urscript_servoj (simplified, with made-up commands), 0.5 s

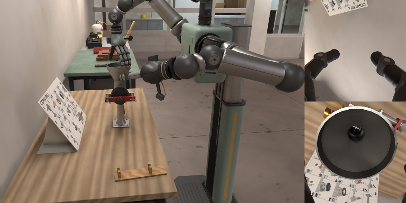R joints 140 21 -122 106 -68 42 48, 489 -112 381, -1 -1 -100, -51 86 0, 126, tips 0 -85 140, 23 83 141, 0 83 141, -23 83 142. L joints 103 119 -87 122 -35 37 -18, 450 421 440, 72 -63 -29, 68 72 12, 46, tips 0 32 145, 23 -103 129, 0 -31 146, -23 -103 129. Torso joints 716. Base. Camera 485 1337 696, -12 -93 -36, -99 13 1
right: servoj([2.4456, 0.3731, -2.1336, 1.8452, -1.1789, 0.7291, 0.8445])
right: rq_move(0)
right: set_thumb([0.000, -0.085, 0.140])
right: set_index([0.023, 0.083, 0.141])
right: set_middle([0.000, 0.083, 0.141])
right: set_ring([-0.023, 0.083, 0.142])
left: servoj([1.7943, 2.0723, -1.5243, 2.1348, -0.6030, 0.6408, -0.3062])
left: rq_move(162)
left: set_thumb([0.000, 0.032, 0.145])
left: set_index([0.023, -0.103, 0.129])
left: set_middle([0.000, -0.031, 0.146])
left: set_ring([-0.023, -0.103, 0.129])
set_torso([0.716])
set_base([0.000, 0.000, 0.0000])

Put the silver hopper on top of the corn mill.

right: servoj([2.5917, 0.5461, -2.1763, 1.9686, -1.2719, 0.7806, 0.7340])
right: rq_move(1)
right: set_index([0.023, 0.083, 0.142])
right: set_ring([-0.023, 0.083, 0.141])
left: servoj([1.7944, 2.0725, -1.5235, 2.1360, -0.6035, 0.6399, -0.3054])
set_base([0.000, 0.000, 0.0001])
